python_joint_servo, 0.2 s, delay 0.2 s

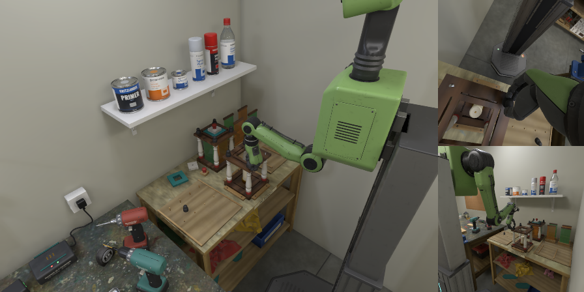R joints 10 -3 99 -112 -154, 449 -171 237, 50 -22 -84, -75 37 -55, 22, tips 14 29 124, 24 64 125, 6 67 126, -10 40 61. Torso joints 936. Base. Camera -13 730 1067, 47 -66 -58, -84 -55 -5
arm.servo_j([0.180, -0.049, 1.731, -1.962, -2.694])
arm.gripper.move(0.022)
arm.move_thumb(0.014, 0.029, 0.124)
arm.move_index(0.024, 0.064, 0.125)
arm.move_middle(0.006, 0.067, 0.126)
arm.move_ring(-0.010, 0.040, 0.061)
torso.move(0.936)
base.move(0.000, 0.000, 0.000)

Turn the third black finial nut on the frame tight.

arm.servo_j([0.255, -0.065, 1.626, -1.899, -1.811])
arm.gripper.move(0.006)
arm.move_thumb(0.017, 0.049, 0.118)
arm.move_index(0.022, 0.056, 0.123)
arm.move_middle(0.005, 0.056, 0.121)
arm.move_ring(-0.010, 0.041, 0.058)
